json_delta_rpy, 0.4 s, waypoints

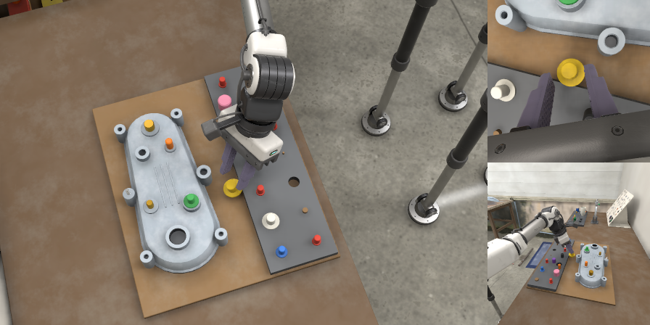R 747 202 64, 37 23 -90, 37 -93 -8, 34. Base. Camera 885 650 1134, -14 -39 -91, -93 36 -1

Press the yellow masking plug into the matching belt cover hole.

{"arm": {"position": {"x": 7.5, "y": 3.9, "z": -23.1}, "rotation": {"roll": 0.4, "pitch": -0.4, "yaw": -0.1}, "grip": 0.30}, "base": {"forward": 0.4, "left": 0.0, "turn_left": 0.0}}
